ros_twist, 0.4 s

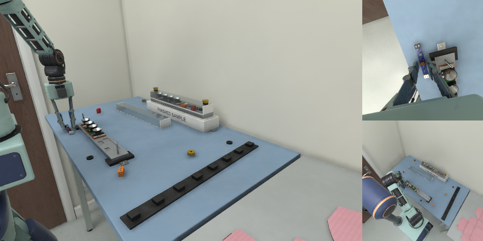R 274 441 33, 0 0 -100, 100 -3 0, 28. Base. Camera 97 -579 355, 59 73 -34, 77 -64 -4

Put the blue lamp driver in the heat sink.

twist: {linear: {x: 0.001, y: 0.001, z: -0.018}, angular: {x: 0.00, y: 0.00, z: 0.00}}
gripper: {position: 0.028}
cmd_vel: {linear: {x: 0.000, y: 0.000}, angular: {z: 0.000}}
